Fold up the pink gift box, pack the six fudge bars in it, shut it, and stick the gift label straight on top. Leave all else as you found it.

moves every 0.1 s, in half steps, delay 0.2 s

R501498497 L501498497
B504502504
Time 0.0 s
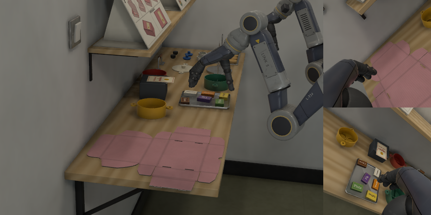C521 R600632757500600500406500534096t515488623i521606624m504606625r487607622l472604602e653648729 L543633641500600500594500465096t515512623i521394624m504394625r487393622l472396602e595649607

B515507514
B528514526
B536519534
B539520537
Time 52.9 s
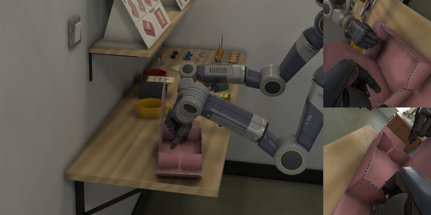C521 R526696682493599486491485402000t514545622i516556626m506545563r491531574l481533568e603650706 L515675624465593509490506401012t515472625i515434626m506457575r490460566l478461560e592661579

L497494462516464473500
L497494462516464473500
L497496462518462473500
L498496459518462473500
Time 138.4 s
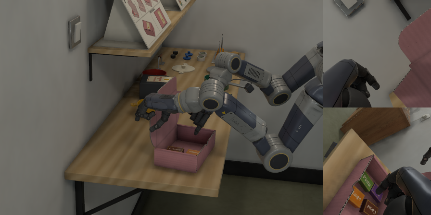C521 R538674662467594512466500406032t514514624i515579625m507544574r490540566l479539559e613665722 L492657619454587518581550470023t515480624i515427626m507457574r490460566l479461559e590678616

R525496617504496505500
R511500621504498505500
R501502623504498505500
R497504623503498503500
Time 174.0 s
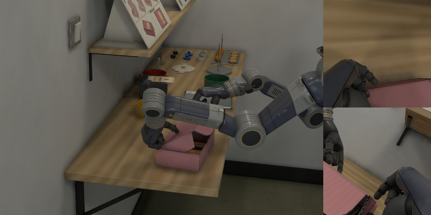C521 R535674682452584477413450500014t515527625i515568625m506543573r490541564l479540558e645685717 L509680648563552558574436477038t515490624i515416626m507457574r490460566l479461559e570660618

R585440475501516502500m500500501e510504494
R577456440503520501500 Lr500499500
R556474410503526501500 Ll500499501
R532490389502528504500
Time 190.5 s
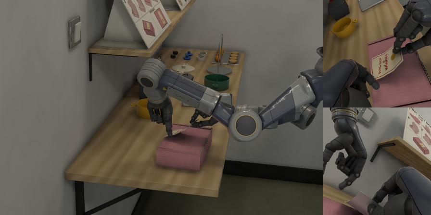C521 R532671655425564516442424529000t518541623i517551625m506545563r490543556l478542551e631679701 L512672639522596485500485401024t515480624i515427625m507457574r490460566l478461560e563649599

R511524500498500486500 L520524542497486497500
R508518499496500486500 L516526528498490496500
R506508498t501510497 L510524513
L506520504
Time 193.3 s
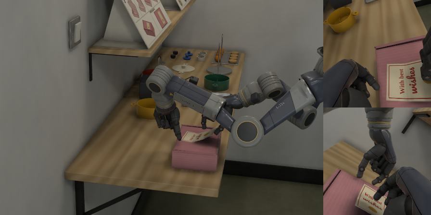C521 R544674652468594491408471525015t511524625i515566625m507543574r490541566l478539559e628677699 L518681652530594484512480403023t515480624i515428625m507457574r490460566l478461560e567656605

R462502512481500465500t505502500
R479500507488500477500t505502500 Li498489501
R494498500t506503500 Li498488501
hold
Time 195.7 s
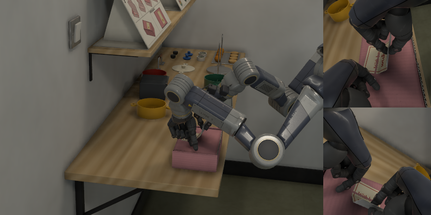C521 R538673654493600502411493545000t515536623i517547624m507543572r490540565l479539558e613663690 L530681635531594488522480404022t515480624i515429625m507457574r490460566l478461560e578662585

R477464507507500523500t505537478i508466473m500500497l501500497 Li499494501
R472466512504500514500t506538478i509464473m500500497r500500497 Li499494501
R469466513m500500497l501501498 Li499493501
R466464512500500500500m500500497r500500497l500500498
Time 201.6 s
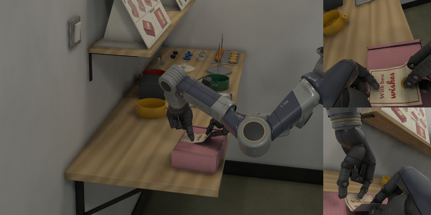C521 R543678651435573520453440564000t514538622i518546624m507545563r490543556l478542551e625674691 L528680650530594483510479403023t515480624i515427625m507457574r490460566l478461560e569652587

L503512497
hold
L503510497i499497501
Li499497501
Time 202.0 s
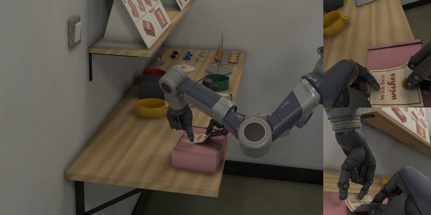C521 R543678651434573520453440564000t514538622i518546624m507545563r490543556l478542551e625674692 L528681650529594484510480402022t515480624i515429625m507457574r490460566l478461560e569653587

Rt511529487i507471482 Li499496501
Rt504510496i502490495
Rt500499500i500501500 Li499495501
Rt500499499i500503500
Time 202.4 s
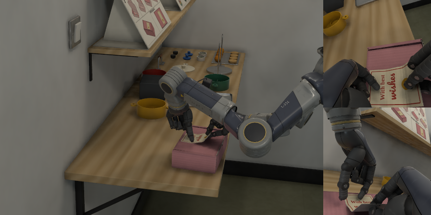C521 R543678651435573520453440564000t514538623i518546624m507545563r490543556l478542551e625674692 L528681650529594484510481402022t515480624i515429625m507457574r490460566l478461560e569653587

Rt501498500i500504500
Rt501497500i500504500 Li499494501
Rt501491501i498514501m500499505r500498504l500499502
Rt501489502m500499504r500499503l501498506 Li499493501
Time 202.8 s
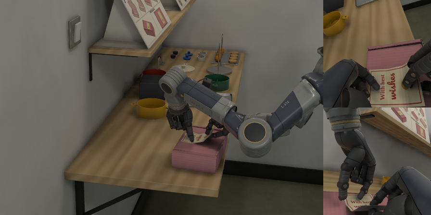C521 R543678651435573520453440564000t514535622i518549624m507545563r490543556l478542551e625674692 L528681650529594484510481402022t515480624i515429625m507457574r490460566l478461560e569653587

Rt502490502i498511501m500499508r500498507
Rt503492502r500499504l500499502
Rm499501504r500500504l500500502 Li498492501
Rt503497501m499500502r500500502
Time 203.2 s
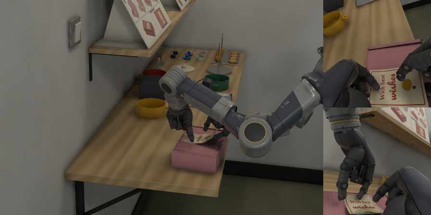C521 R543678651435573520453440564012t514526624i516563625m507543569r490541561l479539557e625674692 L528681650529594484510481402022t515480624i515429625m507457574r490460566l478461560e569653587

Rm500500502r500500502
Rt503500500m500500502r500500502l500500502 Li498491501
Rt502501500m500500502r500500502
Rt502502500r500499501 Li499490502
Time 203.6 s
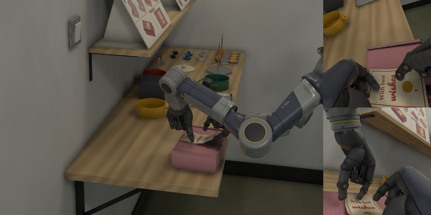C521 R543678651435573520453440564016t515523625i515564625m506543573r490541564l478539558e625674692 L528681650529594484510481402022t515480624i515429625m507457574r490460566l478461560e569653587

R502498499l501500500
R508498499t501501500
R513498499t501501499 Li498489501
R512498497
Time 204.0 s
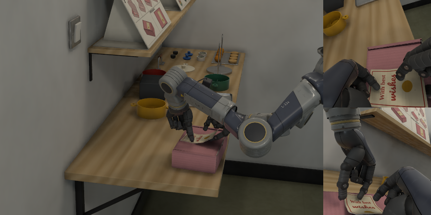C521 R544677651435573520453440564013t516525625i515564625m506543574r490540566l479539559e625674691 L528680650529594484510481402022t515480624i515428626m507457574r490460566l478461560e569653587

Rt498500499
Rt498503500 Li498488500
hold
Li498488500
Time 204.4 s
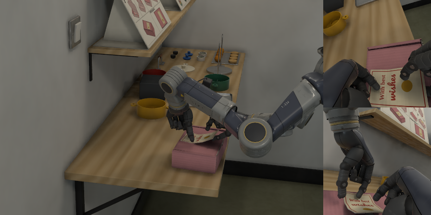C521 R545677650434573520453440564012t516526624i515564625m506543574r490540566l479539559e626674691 L528680650529594484510481402023t515480624i515428626m507457574r490460566l478461560e569653587

R500500506
R501500508 Li498488501
R504500509
R504500509 Li498487501
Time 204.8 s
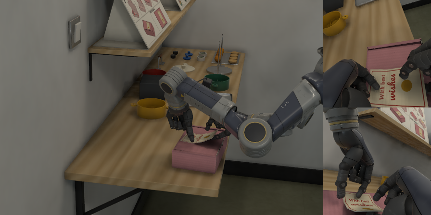C521 R545677651435573520453440564009t515529624i515564625m506543574r490540566l479539559e626674692 L528681650529594484510481402023t515480624i515428625m507457574r490460566l478461560e569653587

hold
hold
hold
R497496499512490497500
R494494496521480493500 Li498487501
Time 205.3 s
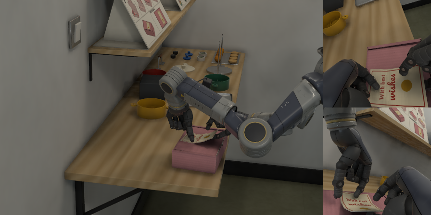C521 R546677652435573520453440564009t515529624i515564625m506543574r490540566l479539559e626675693 L528681650529594484510481402023t515480624i515427625m507457574r490460566l478461560e569653587

R494494496525478492500
R492494497526478494500 Li498486501
R493494494526476494500
R494496496523478493500
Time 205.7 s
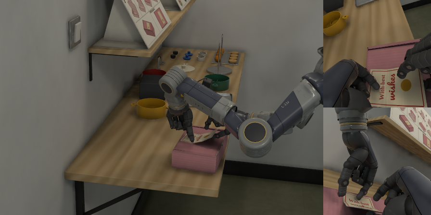C521 R545676651435573522444434550009t515529624i515564625m506543574r490540566l479539559e627676695 L528681650529594484510481402023t515480624i515428625m507457574r490460566l478461560e569653587

R497498497514486496500
R500498500
Li498486500
R501500502
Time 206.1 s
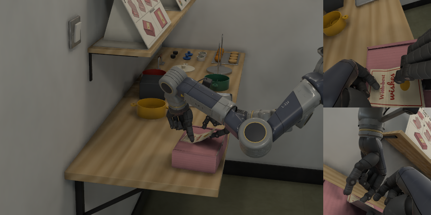C521 R543676650435572524435431530009t515529624i515564625m506543574r490540566l479539559e627677699 L528680650529594484510481402023t515480624i515427626m507457574r490460566l478461560e569653587

Rt500503500i500498500
R503502501t500504500i500497500
R504504500 Li498485501
R506504500t499504500i500496500
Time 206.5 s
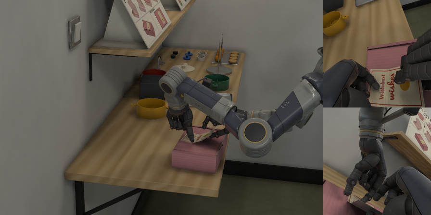C521 R543675650435572524435430530008t515530624i515564625m506543574r490540566l479539559e627677699 L528681650529594484510480402023t515480624i515427625m507457574r490460566l478461560e569653587

R506504500t499504500
R504504498i501496500
R504504498t500504500i500496500
R504502500t500504500i500496500
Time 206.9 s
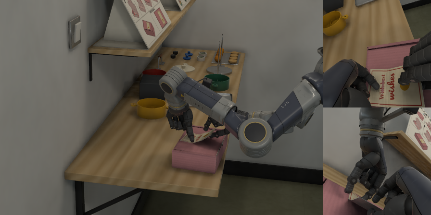C521 R544676650435572524435430530001t515535624i516560625m506543574r490540566l479539559e628677699 L528680649529594484510480402023t515480624i515427625m507457574r490460566l478461560e569653587

R504502500t500504500i500496500
Rt500504500i500496500
Rt500504500i500496500
Rt501503499i501497499
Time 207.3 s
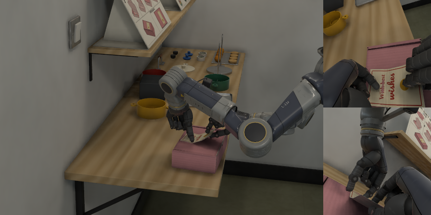C521 R545677650435572524435430530000t515539624i516555625m506543574r490540566l479539559e628678699 L528680649529594484510480402023t515480624i515427625m507457574r490460566l478461560e569653587

Rt501508497i501492497m500500498r500501498l500500499
Rt502513494i503487494m500500497r500500497l500500497
Rm500500497r500500497
Rt501514495i502486495m500500497r500500497l501500497
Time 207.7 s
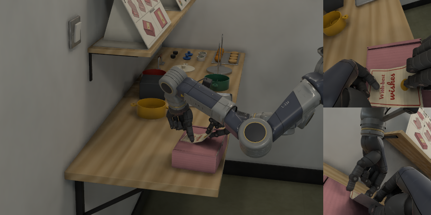C521 R545677650435572524435430530000t515541624i516553626m506543574r490540565l479539559e628678699 L528680650529594484510480402023t515480624i515427625m507457574r490460566l478461560e569653587

Rm500500497r500500497
R503498501500498500500t501513496m500500497r500500497l501501498
R504498505500496500500m500500497r500500497l500500498 L503510501i497485500
R505500507500492500500t502513495m500500497l500500498
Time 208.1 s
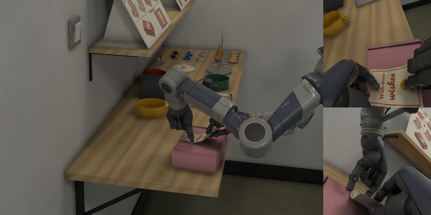C521 R545677650435572524435430530000t515542624i516552625m506543570r490540561l479539555e628678699 L528680650529594484510480402023t515480624i515427625m507457574r490460566l478461560e569653587

R504500509500490500500m500500497r500501497l500500498
R505498511500492500500
R505498511500492500500t501513495m500501498l500501499 Li498486501
R505500507500494500500m500501498r499501499l500501499 L501510502
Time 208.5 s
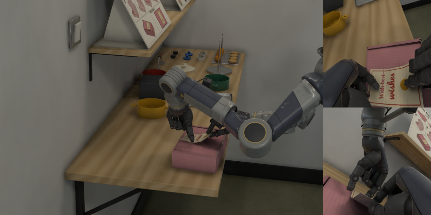C521 R545677650433572520433430526000t516542624i516552626m506543566r491540558l479540553e630679702 L528680649529594484510480402024t515480624i515426625m507457574r490460566l478461560e569653587

Li498487501
hold
Rm500501499r500502499l500501499
Li498488500
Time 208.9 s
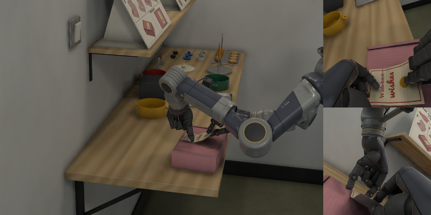C521 R545677651433572518432430524000t515542624i516552626m506544563r490541557l479541552e632680704 L528680650529594484510480402024t515480624i515426626m507457574r490460566l478461560e569653587

R503500501500498500500
R505500502500496500500
R506500504500496500500
hold
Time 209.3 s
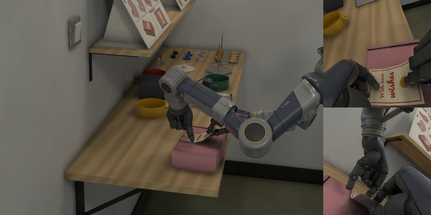C521 R545677651432572518432430523000t515542624i516552626m506545563r490543556l478542551e633681704 L528680650529594484510481402024t515480624i515426626m507457574r490460566l478461560e569653587

Li497488500
hold
Li497489500
R503498501t500506498i501493498 Li498489500
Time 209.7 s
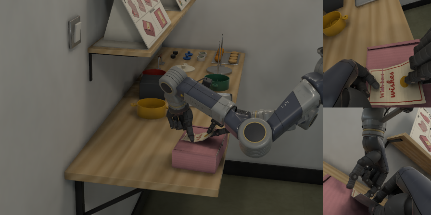C521 R546677651432572516432430522000t515542624i516553626m506545563r490543556l478542551e634681705 L528680650529594484510481402024t515480624i515426626m507457574r490460566l478461560e569653587

R501496502t500499500i500499500
R499494503t500498500i500501500 Li498490500
R497494503t500498500i500503500
R497496503t500497500i499505500
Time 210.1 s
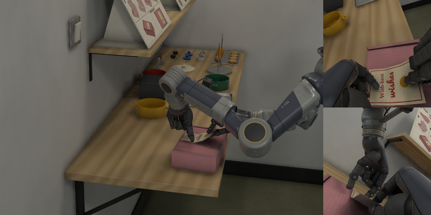C521 R546677652432572516432430522000t515540624i516553626m506545563r490543556l478542551e633681705 L528680650529594484510480402024t515480624i515426625m507457574r490460566l478461560e569653587

R497496503t500492500i499509500m500500502r500499502l500499501 Li498491501
R494494502t500487500i499510500m500497504r500496504l501497503
R494494502t499487500m500499505r500499505l500499504
R503498501t499490499m500499507r500499503l500499503 Li498491501
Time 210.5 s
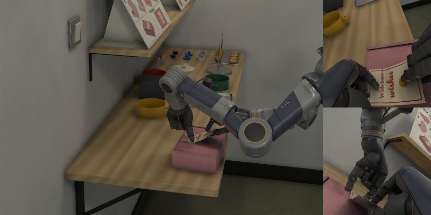C521 R545676652432572516432430522000t516537624i516557626m506545563r490543556l478542551e633681705 L528680650529594484510480402024t515480624i515426625m507457574r490460566l478461560e569653587

R514504498t499494499m500500506r500501505l500499505
R524504494m500500505
R531500491t498498500l501500504
R535498490m500500502r500500502
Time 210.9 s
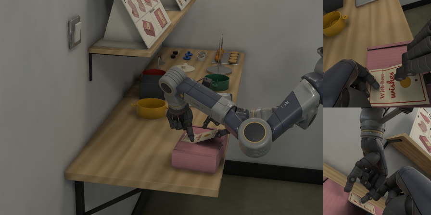C521 R544676652432572517432430522014t516525624i515565626m506543571r490541561l478539556e633681705 L528680650529594484510481402023t515480624i515427625m507457574r490460566l478461560e569653587

R537498489t499499500
R529498492499500498500t499501500r500499501
Rt500504501r500499501
R501502502
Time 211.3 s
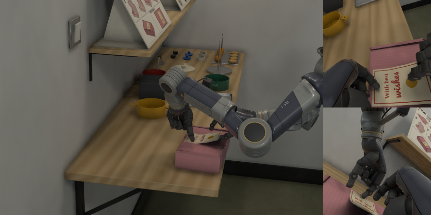C521 R551677650432571516432430522015t515524624i515565626m506543574r490541565l479539559e635682705 L529680650529594484510481402023t515480624i515426626m507457574r490460566l478461560e569653587

Li497491500
Li497491500
R499496503496498491500
R493492505488496472500 L499510498
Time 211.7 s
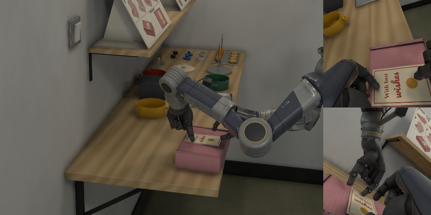C521 R552677650433572517431431522011t515528625i515565626m506543574r490540566l479539560e636682705 L528680650529594484510481402023t515480624i515426626m507457574r490460566l478461560e569653587

R488490507481494460500
R488490507480492456500
R488492507480492456500e460478493
R486496508477494455500 Li497492500
